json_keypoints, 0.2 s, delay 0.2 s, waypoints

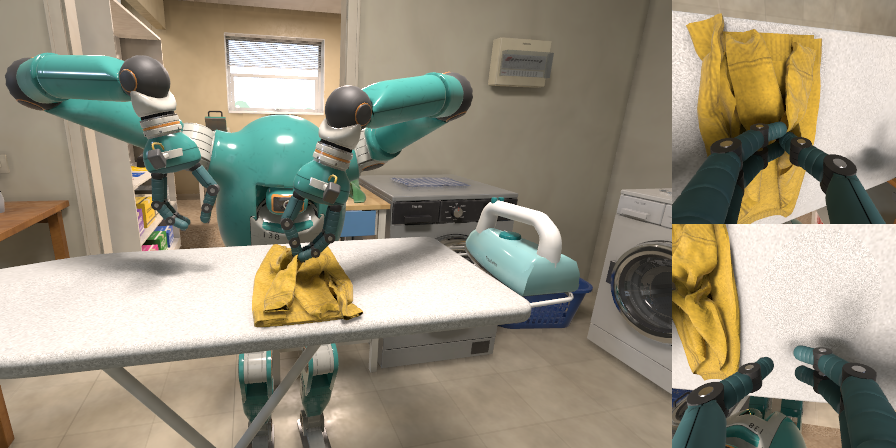R 428 -196 986, 1 23 -97, -6 -97 -23, 20, tips 0 -19 145, 12 18 146, -12 18 146. L 530 -18 952, -2 -31 -95, -7 -95 32, 0, tips 0 4 146, 12 -5 147, -12 -6 148. Camera 1115 -94 1165, -94 22 -28, 22 98 2
{"right": {"points": [427.4, -223.7, 1102.6, 429.4, -176.3, 990.6, 427.1, -215.3, 981.2], "thumb": [0.0, -19.2, 145.1], "index": [11.5, 17.8, 146.4], "middle": [-11.5, 18.4, 146.3]}, "left": {"points": [532.4, 19.8, 1065.6, 529.2, -27.4, 954.9, 530.5, -8.5, 948.6], "thumb": [0.0, 3.8, 146.3], "index": [11.5, -5.5, 146.9], "middle": [-11.5, -6.1, 147.5]}}

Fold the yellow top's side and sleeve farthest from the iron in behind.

{"right": {"points": [427.6, -223.9, 1102.6, 429.6, -176.4, 990.5, 427.3, -215.5, 981.2], "thumb": [0.0, -20.0, 145.0], "index": [11.5, 17.7, 146.4], "middle": [-11.5, 19.2, 146.7]}, "left": {"points": [531.2, 29.3, 1057.6, 527.9, -18.1, 946.9, 529.2, 1.3, 940.4], "thumb": [0.0, -25.4, 126.9], "index": [11.5, 16.6, 134.6], "middle": [-11.5, 17.5, 134.7]}}
